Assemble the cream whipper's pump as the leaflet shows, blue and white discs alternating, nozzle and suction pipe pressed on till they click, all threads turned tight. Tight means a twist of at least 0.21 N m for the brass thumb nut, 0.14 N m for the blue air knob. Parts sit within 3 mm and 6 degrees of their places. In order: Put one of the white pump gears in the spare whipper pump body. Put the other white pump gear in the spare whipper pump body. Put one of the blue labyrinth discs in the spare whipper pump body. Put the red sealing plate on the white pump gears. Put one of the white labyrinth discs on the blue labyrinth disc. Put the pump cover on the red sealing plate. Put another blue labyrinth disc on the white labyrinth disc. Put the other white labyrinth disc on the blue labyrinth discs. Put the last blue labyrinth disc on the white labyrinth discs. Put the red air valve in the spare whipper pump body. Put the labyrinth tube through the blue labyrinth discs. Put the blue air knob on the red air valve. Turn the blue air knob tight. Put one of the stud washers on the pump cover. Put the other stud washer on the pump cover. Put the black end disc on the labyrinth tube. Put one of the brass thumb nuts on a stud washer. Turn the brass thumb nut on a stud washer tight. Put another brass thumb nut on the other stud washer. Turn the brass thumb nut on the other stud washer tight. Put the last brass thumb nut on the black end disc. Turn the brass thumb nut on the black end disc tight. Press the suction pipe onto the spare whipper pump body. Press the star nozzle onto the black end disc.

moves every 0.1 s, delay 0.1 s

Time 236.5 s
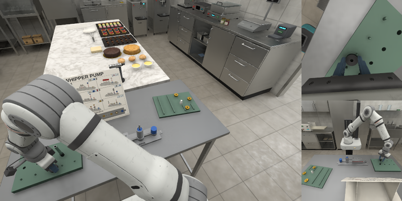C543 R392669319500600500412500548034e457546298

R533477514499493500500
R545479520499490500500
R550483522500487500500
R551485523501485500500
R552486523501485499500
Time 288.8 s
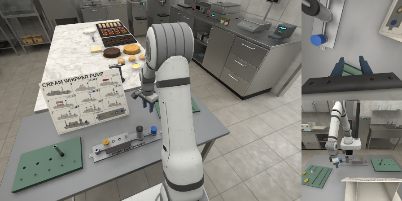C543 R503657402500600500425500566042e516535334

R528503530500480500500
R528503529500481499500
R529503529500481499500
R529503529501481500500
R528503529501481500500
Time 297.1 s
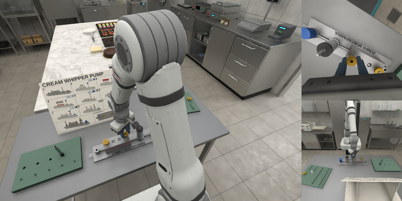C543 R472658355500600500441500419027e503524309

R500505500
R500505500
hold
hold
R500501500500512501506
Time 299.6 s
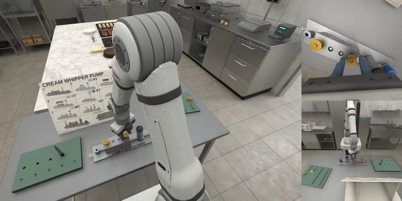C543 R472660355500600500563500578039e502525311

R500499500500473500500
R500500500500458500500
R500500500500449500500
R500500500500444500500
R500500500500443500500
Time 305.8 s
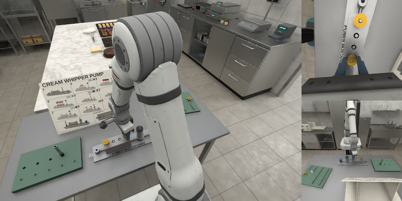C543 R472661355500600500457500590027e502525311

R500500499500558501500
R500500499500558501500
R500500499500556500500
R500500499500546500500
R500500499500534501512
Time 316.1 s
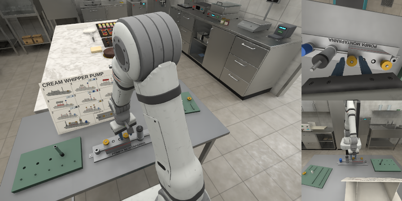C543 R472661355500600500431500428039e502525311

R500500500501443499500
R500500500501443500500
R500500500500443500500
R501500500500443500500
R500500500500443500500
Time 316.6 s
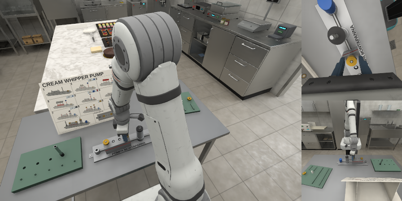C543 R472661355500600500525500403039e502525311

R500500499500443500500
R500500500500443500500
R500500500500443500500
R500499500500443500500
R500499500501445500500
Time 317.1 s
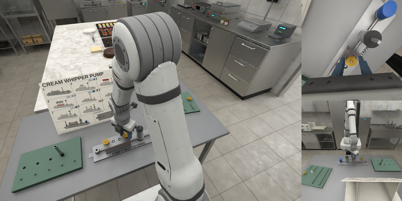C543 R472661355500600500596500471039e502525311

R500500500501455500500
R500500500500467500485
R500500500500480500500
R500500500500490500500
hold
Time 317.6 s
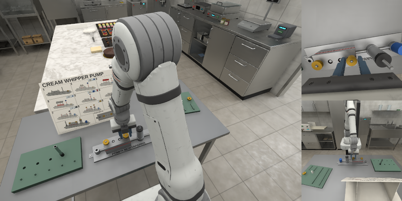C543 R472661355500600500594500533029e502525311

hold
hold
R501500499500500500494
hold
hold
R501500500500514500500
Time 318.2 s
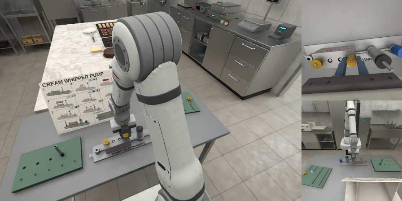C543 R472661355500600500594500534027e502525311

R500500500500529500500
R500500500500543500500
R501500500500551500500
R501500500500556500500
R501500500500557500500
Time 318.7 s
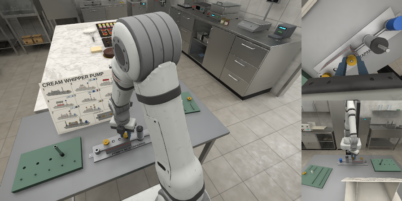C543 R472661355500600500592500461027e502525311

R501500500500557500500
R502500500500557501500
R502500500500557501500
R502500500500557500500
R502500500499557500500
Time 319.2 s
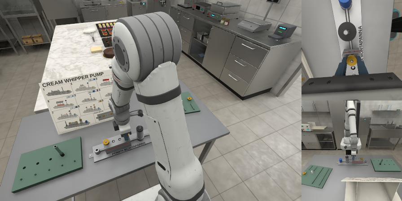C543 R472661355500600501514501401027e502525311

R502500499499557500500
R502500499499557500500
R502500499499556500500
R502500499499556500500
R502500498499557500500
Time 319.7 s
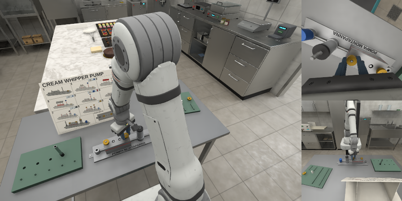C543 R472661355500600501424500435027e502525311

R502500498499557500500
R501500498499557501500
R501500498499557501500
R501500498500557501500
R501500498500557501500
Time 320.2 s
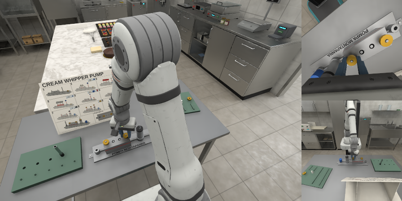C543 R472661355500600501405500531027e502525311

R500500498500557501500
R500500498499557501500
R500500498499554501500
R500500498500542501500
R500500499500528500500
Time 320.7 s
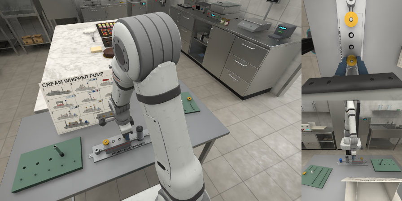C543 R472661355500600500469500595027e502525311

R500500499500521500500
R500500499500519500500
R500500499500518500500
R500500499500521500500
R500500499500534500500
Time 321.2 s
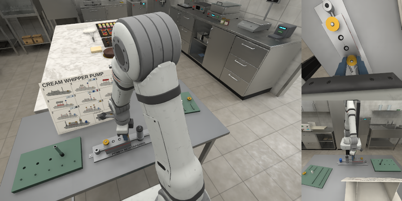C543 R472661355500600500505500600027e502525311

R500500499500546501500
R500500499500543501500
R500500500500533500512
R500500500500520500500
hold
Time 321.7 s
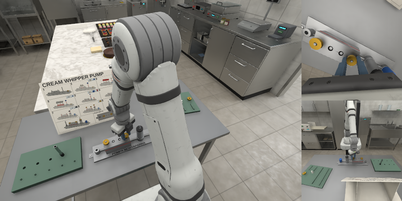C543 R472661355500600500563500577030e502525311

R500500500500490500500
R500499500500473500500
R500499500500458500500
R500500500500449500500
R500500500500444500500
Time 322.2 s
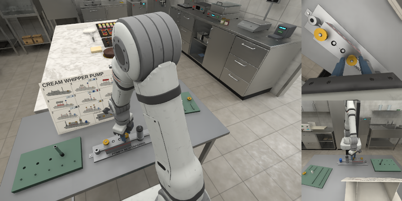C543 R472661355500600500517500599039e502525311

R500500500500443500500
R500500500500443500500
R500500500500443500500
R500500500500443500500
R500500500500443500500
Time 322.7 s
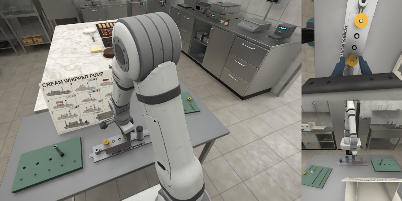C543 R472661355500600500424500565039e502525311

R500500500500443500500
R500499500501443499500
R500499500501443499500
R500500499500443500500
R500500500500443500500
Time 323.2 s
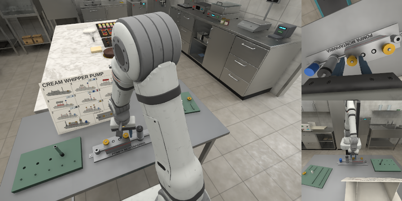C543 R472661355500600500405500470039e502525311

R500500500500443500500
R500500500500443500500
R500500500500443499500
R500500500500443499500
R500500500500443500500
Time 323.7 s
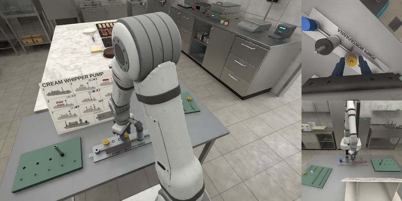C543 R472661355500600500476500403039e502525311

R500500500500444500500
R501499500500444500500
R500499500500443500500
R500500500500443500500
R500500500501443500500
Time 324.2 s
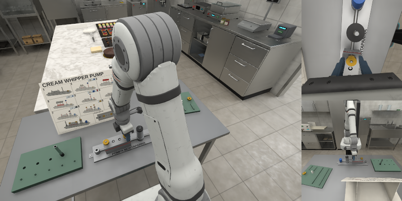C543 R472661355500600500570500429039e502525311

R500500500501443500500
R500500499500443500500
R500500500500445500500
R500500500500454500500
R500499500500466500485
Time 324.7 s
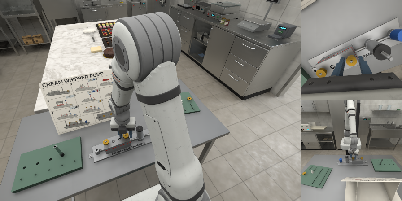C543 R472661355500600500599500517039e502525311

R500500500500480500500
R500500500500491500500
hold
hold
R501499500500500500500
R501499500500500500494
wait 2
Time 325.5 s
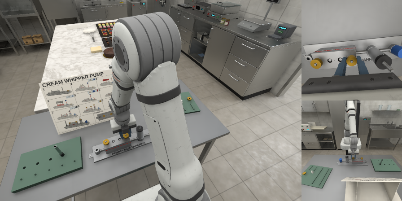C543 R472661355500600500594500535029e502525311

R501499500500513500500
R501499500500527500500
R501499500500540500500
R501499500500548500500
R501500500500552500500
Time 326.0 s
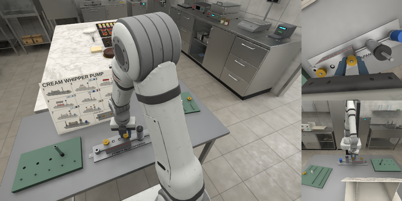C543 R472661355500600500599500485029e502525311

R501500500500554500500
R501500500500554500500
R501500500500554500500
R501500500500554500500
R501499500500554501500
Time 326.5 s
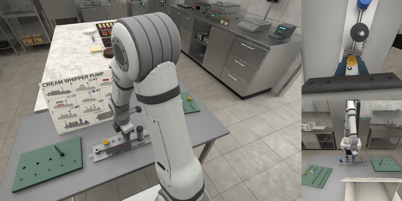C543 R472661355500600500546500411029e502525311

R501499499500553501500
R501500499500554500500
R501500499500554500500
R501500499500554500500
R501500499499554500500
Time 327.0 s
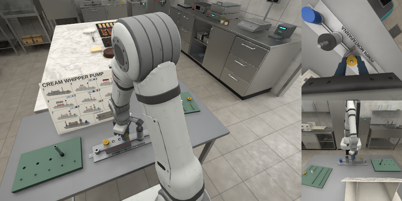C543 R472661355500600501454500411028e502525311

R501500499499554500500
R500500500500553500500
R500500500500553500500
R501500500500553501500
R501500500500553501500
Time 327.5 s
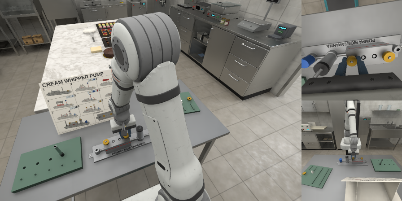C543 R472662355500600500401500486027e502525312

R501500500500553500500
R501500500500551500500
R501500500500542500500
R501500500500532500500
R501500500500522500500
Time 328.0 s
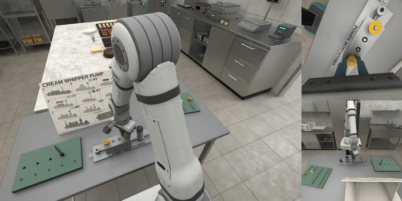C543 R472662355500600500421500562027e502525312

R501500500500516500500
R501500500500514500500
R501500500500513500500
R501500500500513500500
R501500500500513500500
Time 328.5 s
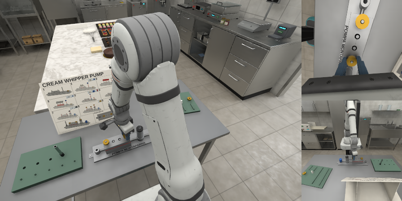C543 R472662355500600500440500580027e502525312

R501500500500513500500
R501499500500513500500
R501499500500513500500
R501499500500512500500
R501500499500512500500
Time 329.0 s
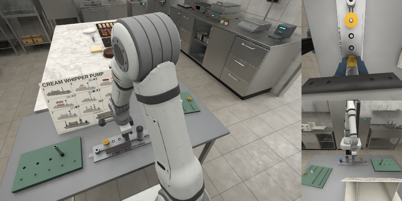C543 R472662355500600500461500592027e502525311

R501500499500513500500
R502500499500513500500
R502500499500513500500
R502500499500513500500
R502500499500513500500
